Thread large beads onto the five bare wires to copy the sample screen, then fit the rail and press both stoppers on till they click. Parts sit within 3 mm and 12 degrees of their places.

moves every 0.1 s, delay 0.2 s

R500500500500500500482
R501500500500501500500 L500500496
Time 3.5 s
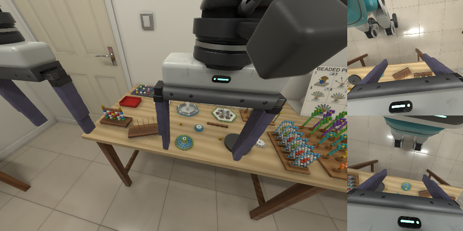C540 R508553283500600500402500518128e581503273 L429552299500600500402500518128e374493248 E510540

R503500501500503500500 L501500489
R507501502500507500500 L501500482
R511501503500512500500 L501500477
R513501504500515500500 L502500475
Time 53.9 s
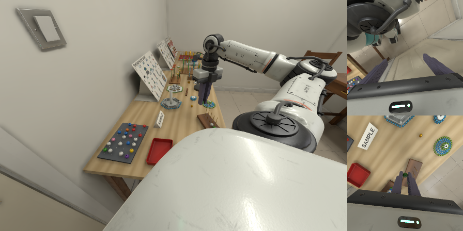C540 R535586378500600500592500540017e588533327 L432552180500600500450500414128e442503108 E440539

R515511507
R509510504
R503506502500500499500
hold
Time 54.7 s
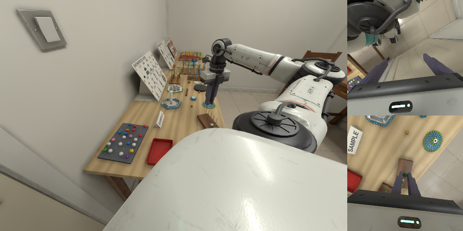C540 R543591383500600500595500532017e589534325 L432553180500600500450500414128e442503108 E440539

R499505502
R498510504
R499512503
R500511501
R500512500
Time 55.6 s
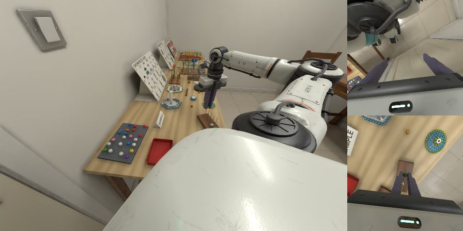C540 R543599384500600500595500532017e589534325 L432553180500600500450500414128e442503108 E440539

R500529500
R500522500
R500514500
hold
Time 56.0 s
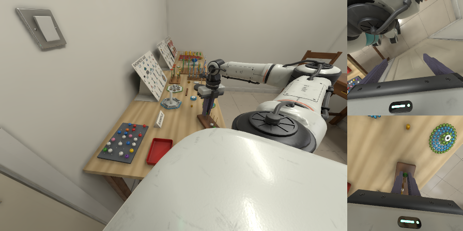C540 R543612384500600500595500532017e589534326 L432552180500600500450500414128e442503108 E440539

R500501500
hold
hold
R500500500500500500507
hold
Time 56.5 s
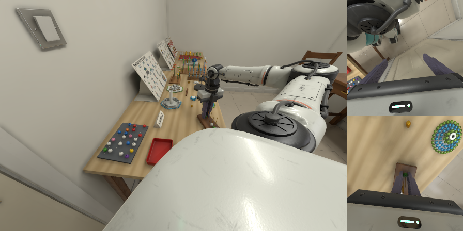C540 R543615384500600500595500532017e588534326 L432552180500600500450500414128e442503108 E440539

hold
hold
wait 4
R499492500
R499481500
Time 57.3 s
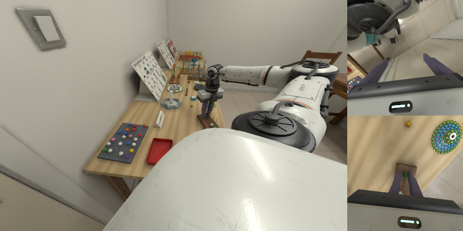C540 R543615384500600500595500532024e588534326 L432552180500600500450500414128e442503108 E440539

R500467500
R500455500e502502498
R498451498
R492455496
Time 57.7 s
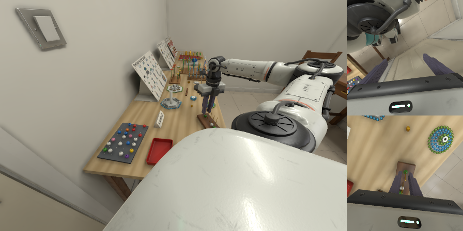C540 R543604384500600500595500532024e589533325 L432552180500600500450500414128e442503108 E440539

R477472490499502500500
R463490485499504500500
R455502481500505500500
R452507479500505500500
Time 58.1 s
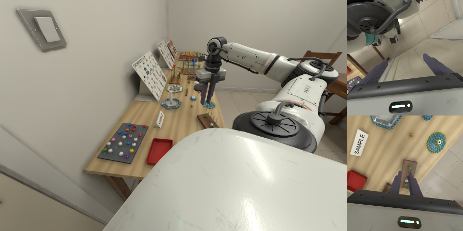C540 R535589381500600500595500530024e588534327 L432553180500600500450500414128e442503108 E440539

R451509479499504500500
R451509479499504500500
R451509479500505500500
R451509479500505501500
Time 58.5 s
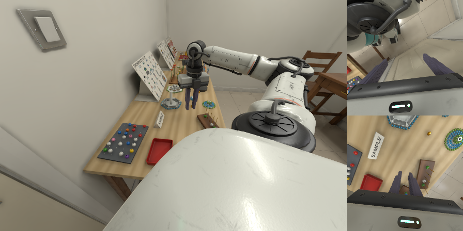C540 R514592372500600500597500523024e580535334 L432553180500600500450500414128e442503108 E440539

R451509480500504501500
R452509480500504500500
R452509479500505500500
R451508479500505501500
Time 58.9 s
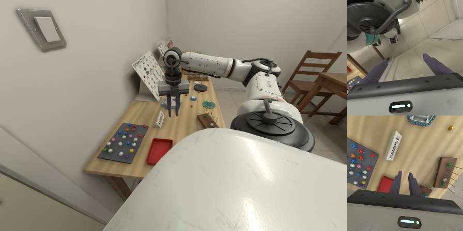C540 R492596362500600500599500517024e567538344 L432553180500600500450500414128e442503108 E440539

R451508479500504501500
R452509479500504500500e455508510
R452509479500505500500e453505507
R451508480500505501500
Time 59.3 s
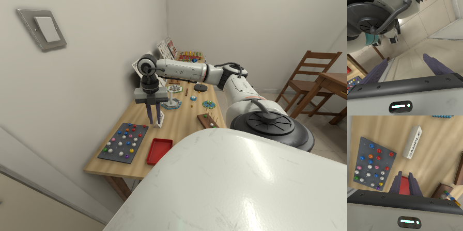C540 R470600353500600500600500509024e547543351 L432553180500600500450500414128e442503108 E440539

R451509480500504501500
R452509480500504501500
R453511480500505500500
R456513481500505501500
